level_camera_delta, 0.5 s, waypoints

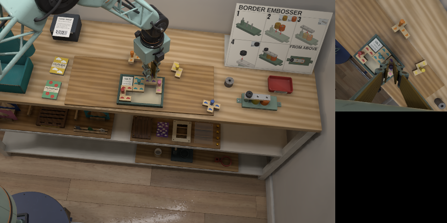R -4 1275 822, -1 100 0, 79 1 61, 15. Base. Camera 1375, 5 89 45, 100 -5 0

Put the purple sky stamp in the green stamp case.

R499508500500500499493 B500500500
